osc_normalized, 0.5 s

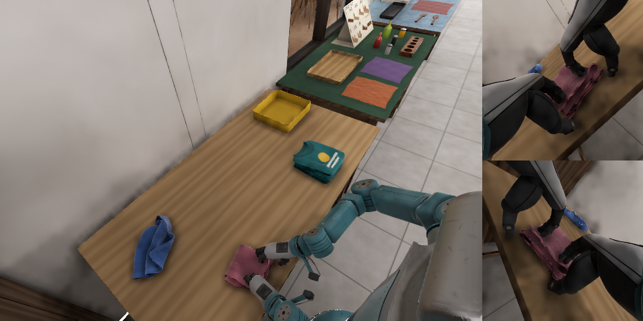R 444 -6 827, 14 7 -99, 87 47 16, 52, tips 15 13 125, 21 80 125, 4 80 126. L 421 93 827, 14 -7 -99, -98 12 -14, 52, tips 15 -13 124, 22 -80 125, 4 -80 125. Base. Camera 290 262 1719, 45 -49 -75, -78 -62 -7

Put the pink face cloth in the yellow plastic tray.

[-0.027, -0.012, 0.000, 0.032, 0.016, -0.201, -0.08, 0.000, 0.000, 0.000, 0.000, 0.000, 0.000, 0.000, 0.000, 0.000, 0.068, 0.004, -0.005, 0.032, -0.020, -0.221, -0.08, 0.000, 0.000, 0.000, 0.000, 0.000, 0.000, 0.000, 0.000, 0.000, 0.000, 0.000, 0.000]
